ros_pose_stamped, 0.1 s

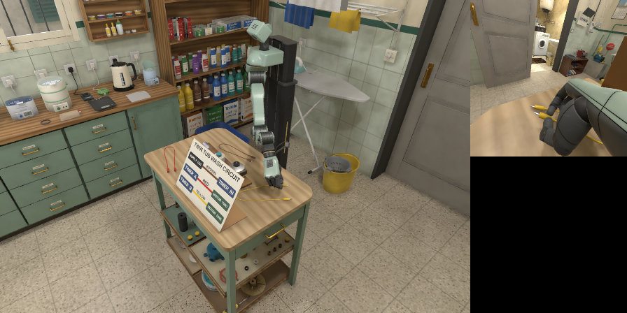R 371 743 43, -26 30 -92, 68 74 5, 0, tips 23 42 128, 25 66 131, 8 54 75, -14 52 67. Base. Camera 1125 1675 1077, -38 -72 -58, -88 47 -1
pose: {position: {x: 0.3714, y: 0.7431, z: 0.0426}, orientation: {x: -0.350, y: -0.914, z: -0.095, w: 0.179}}
gripper: {position: 0.0000}
thumb: {thumb_x: 0.0229, thumb_y: 0.0419, thumb_z: 0.1282}
index: {index_x: 0.0247, index_y: 0.0658, index_z: 0.1307}
middle: {middle_x: 0.0080, middle_y: 0.0545, middle_z: 0.0748}
ring: {ring_x: -0.0136, ring_y: 0.0522, ring_z: 0.0673}
base: {forward: 0.0000, left: 0.0000, turn_left: 0.000}

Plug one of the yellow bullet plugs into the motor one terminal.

pose: {position: {x: 0.3827, y: 0.7189, z: 0.0589}, orientation: {x: -0.286, y: -0.936, z: -0.079, w: 0.189}}
gripper: {position: 0.0005}
thumb: {thumb_x: 0.0239, thumb_y: 0.0534, thumb_z: 0.1222}
index: {index_x: 0.0267, index_y: 0.0558, index_z: 0.1248}
middle: {middle_x: 0.0080, middle_y: 0.0545, middle_z: 0.0758}
ring: {ring_x: -0.0135, ring_y: 0.0522, ring_z: 0.0667}
